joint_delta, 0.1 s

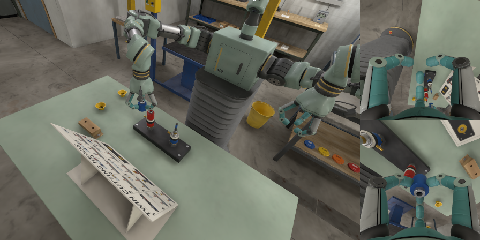R joints 105 32 -100 89 -111 107 -83, 542 -172 193, 0 0 -100, 24 -97 0, 30, tips 0 -23 132, 20 11 131, -19 11 132. L joints 141 67 -112 119 -107 130 45, 344 350 315, 0 -1 -100, 76 65 -1, 29, tips 0 22 133, 19 -11 132, -20 -11 132. Torso joints 346. Base. Camera 915 238 685, -61 -35 -71, -60 79 13

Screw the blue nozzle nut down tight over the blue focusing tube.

R526454492507534491282485t500514491i481488486m519487485 L500500500500500500500499t500500500i500500500m500500500 B500500500
